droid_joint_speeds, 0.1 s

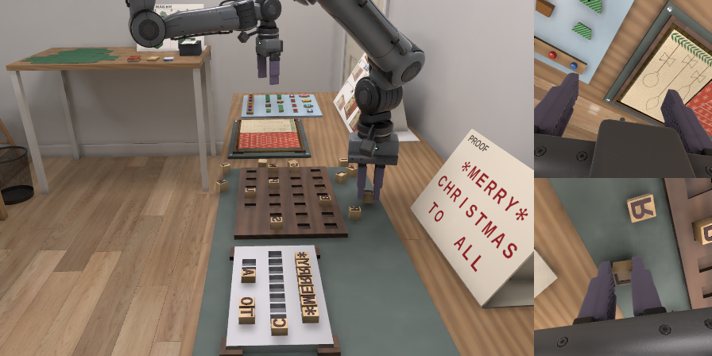R joints 28 57 -64 83 -55 -25 42, 368 -397 42, 0 0 -100, -86 52 0, 21. L joints -6 1 -2 107 3 -101 -1, 395 242 148, 0 0 -100, 0 -100 0, 94. Torso joints 695. Base. Camera -122 -1081 465, 32 84 -43, 93 -36 -1

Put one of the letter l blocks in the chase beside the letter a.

[0.00, 0.24, 0.01, 0.38, -0.10, 0.01, -0.13, 0.87, -0.01, 0.00, 0.01, 0.01, 0.00, 0.00, -0.01, 0.00, -0.001, 0.000, 0.000, 0.00]
